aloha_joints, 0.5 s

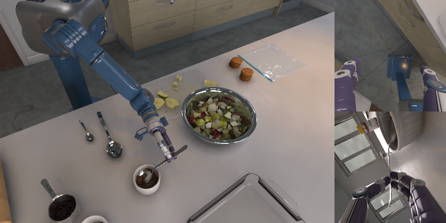R joints 129 33 77 -142 -44 -21, 723 -633 89, 63 -74 -24, 17 43 -89, 0, tips 0 -7 144, 12 6 146, -12 6 146. L joints 161 0 73 0 -87 90, 547 225 262, 0 0 -100, 0 -100 0, 126, tips 0 75 145, 12 -74 147, -12 -74 147. Torso joints 648. Camera 793 -1002 736, -14 65 -75, 97 23 1
[2.814, 0.000, 1.271, 0.000, -1.527, 1.571, 1.00, 0.000, 0.075, 0.145, 0.012, -0.074, 0.147, -0.012, -0.074, 0.147, 2.251, 0.584, 1.336, -2.485, -0.763, -0.364, 0.00, 0.000, -0.007, 0.144, 0.012, 0.006, 0.146, -0.012, 0.006, 0.146, 0.648]

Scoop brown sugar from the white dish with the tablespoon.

[2.814, 0.000, 1.270, 0.000, -1.527, 1.571, 1.00, 0.000, 0.075, 0.145, 0.012, -0.074, 0.147, -0.012, -0.074, 0.147, 2.228, 0.543, 1.330, -2.450, -0.773, -0.557, 0.00, 0.000, 0.021, 0.126, 0.012, -0.020, 0.130, -0.012, -0.020, 0.131, 0.648]
